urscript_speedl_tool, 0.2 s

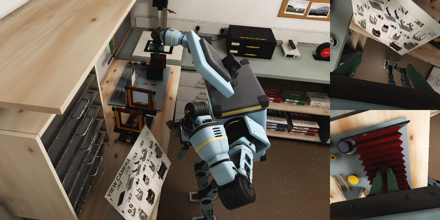R -32 1024 1697, 0 100 0, 99 0 -13, 11. L 85 822 670, -26 97 -1, -4 0 100, 110. Base. Camera 1175, 2 68 73, 100 -3 0

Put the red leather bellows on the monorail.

speedl(in_tool([-0.008, 0.003, -0.112, 0.00, 0.00, -0.13]), a=5) # right
rq_move(255) # right
speedl(in_tool([0.000, 0.000, 0.000, 0.00, 0.00, 0.00]), a=5) # left
rq_move(0) # left
set_base([0.000, 0.000, 0.00])
